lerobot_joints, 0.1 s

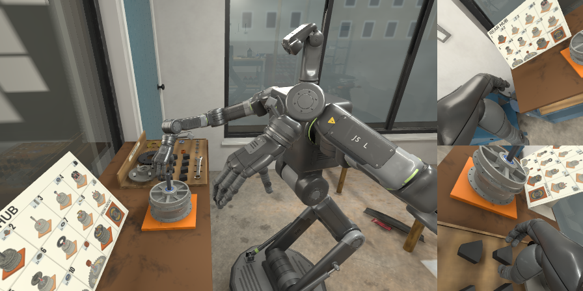R joints 56 43 -55 89 78 -63 -23, 524 -175 36, 0 0 -100, 54 84 0, 44, tips 15 17 125, 24 76 125, 6 76 126, -10 40 66, -21 39 60. L joints 84 86 -47 125 87 -90 38, 358 364 301, 0 -1 -100, -100 0 0, 96, tips 15 12 123, 21 -106 124, 4 -106 125, -13 -107 122, -28 -104 102. Torso joints 316. Base. Camera 511 765 617, -21 -88 -43, -97 23 0
{"right_j1.pos": 55.9, "right_j2.pos": 43.3, "right_j3.pos": -55.2, "right_j4.pos": 89.4, "right_j5.pos": 78.5, "right_j6.pos": -63.1, "right_j7.pos": -23.0, "right_grip.pos": 46, "right_thumb_x.pos": 14.9, "right_thumb_y.pos": 17.1, "right_thumb_z.pos": 124.7, "right_index_x.pos": 24.0, "right_index_y.pos": 76.3, "right_index_z.pos": 125.5, "right_middle_x.pos": 6.0, "right_middle_y.pos": 76.3, "right_middle_z.pos": 125.5, "right_ring_x.pos": -10.0, "right_ring_y.pos": 40.0, "right_ring_z.pos": 65.9, "right_little_x.pos": -21.0, "right_little_y.pos": 39.0, "right_little_z.pos": 59.5, "left_j1.pos": 83.8, "left_j2.pos": 86.3, "left_j3.pos": -46.6, "left_j4.pos": 125.3, "left_j5.pos": 87.4, "left_j6.pos": -90.4, "left_j7.pos": 38.1, "left_grip.pos": 100, "left_thumb_x.pos": 15.1, "left_thumb_y.pos": 12.0, "left_thumb_z.pos": 123.1, "left_index_x.pos": 21.1, "left_index_y.pos": -105.7, "left_index_z.pos": 124.2, "left_middle_x.pos": 4.0, "left_middle_y.pos": -106.2, "left_middle_z.pos": 125.3, "left_ring_x.pos": -12.5, "left_ring_y.pos": -106.9, "left_ring_z.pos": 121.5, "left_little_x.pos": -28.1, "left_little_y.pos": -104.4, "left_little_z.pos": 102.2, "t1.pos": 315.6, "forward.pos": 0.0, "left.pos": 0.0, "turn_left.pos": 0.0}

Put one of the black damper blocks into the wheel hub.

{"right_j1.pos": 55.8, "right_j2.pos": 43.4, "right_j3.pos": -55.1, "right_j4.pos": 89.5, "right_j5.pos": 78.4, "right_j6.pos": -63.1, "right_j7.pos": -23.0, "right_grip.pos": 44, "right_thumb_x.pos": 14.9, "right_thumb_y.pos": 20.0, "right_thumb_z.pos": 124.7, "right_index_x.pos": 24.0, "right_index_y.pos": 73.9, "right_index_z.pos": 125.5, "right_middle_x.pos": 5.9, "right_middle_y.pos": 73.8, "right_middle_z.pos": 125.5, "right_ring_x.pos": -10.0, "right_ring_y.pos": 39.9, "right_ring_z.pos": 65.3, "right_little_x.pos": -20.6, "right_little_y.pos": 39.0, "right_little_z.pos": 59.6, "left_j1.pos": 83.8, "left_j2.pos": 86.3, "left_j3.pos": -46.6, "left_j4.pos": 125.3, "left_j5.pos": 87.4, "left_j6.pos": -90.4, "left_j7.pos": 38.1, "left_grip.pos": 100, "left_thumb_x.pos": 15.1, "left_thumb_y.pos": 12.0, "left_thumb_z.pos": 123.1, "left_index_x.pos": 21.1, "left_index_y.pos": -105.6, "left_index_z.pos": 124.2, "left_middle_x.pos": 4.0, "left_middle_y.pos": -106.2, "left_middle_z.pos": 125.3, "left_ring_x.pos": -12.5, "left_ring_y.pos": -106.9, "left_ring_z.pos": 121.5, "left_little_x.pos": -28.1, "left_little_y.pos": -104.4, "left_little_z.pos": 102.2, "t1.pos": 315.6, "forward.pos": 0.1, "left.pos": 0.0, "turn_left.pos": 0.0}
